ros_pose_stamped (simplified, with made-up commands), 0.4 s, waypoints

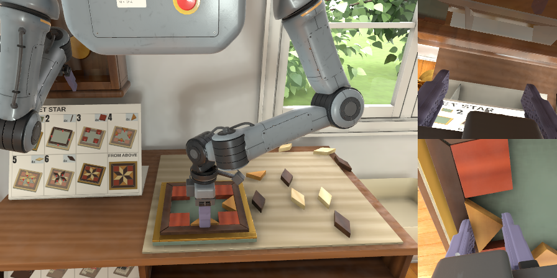R -13 -86 51, 0 0 -100, 100 1 0, 37. L 336 381 323, 56 0 -83, 0 -100 0, 94. Base. Camera -678 -65 595, 90 -5 -42, -5 -100 0
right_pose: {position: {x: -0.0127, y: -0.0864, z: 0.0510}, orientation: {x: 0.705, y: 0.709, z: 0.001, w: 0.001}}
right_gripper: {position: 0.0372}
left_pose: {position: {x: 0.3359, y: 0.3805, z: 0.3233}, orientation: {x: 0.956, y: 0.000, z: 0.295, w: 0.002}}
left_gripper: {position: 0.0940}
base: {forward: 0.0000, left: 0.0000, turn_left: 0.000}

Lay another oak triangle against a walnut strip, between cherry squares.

right_pose: {position: {x: -0.0142, y: -0.0865, z: 0.0509}, orientation: {x: 0.706, y: 0.708, z: 0.001, w: -0.001}}
right_gripper: {position: 0.0522}
left_pose: {position: {x: 0.3356, y: 0.3806, z: 0.3233}, orientation: {x: 0.956, y: 0.000, z: 0.295, w: 0.002}}
base: {forward: -0.0001, left: 0.0000, turn_left: 0.000}
